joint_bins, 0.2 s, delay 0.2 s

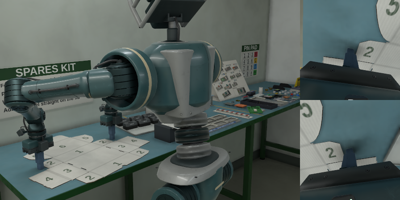R joints 71 33 -93 74 -102 73 -137, 527 -200 812, 0 0 -100, 1 -100 0, 0. L joints 83 34 -113 77 90 -62 44, 521 216 812, 0 0 -100, 0 -100 0, 0. Torso joints 425. Base. Camera -562 891 1346, 60 -77 -22, -79 -61 -2

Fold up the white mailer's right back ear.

127 125 128 128 127 128 131 0 128 126 129 127 128 128 129 0 128 128 128 128
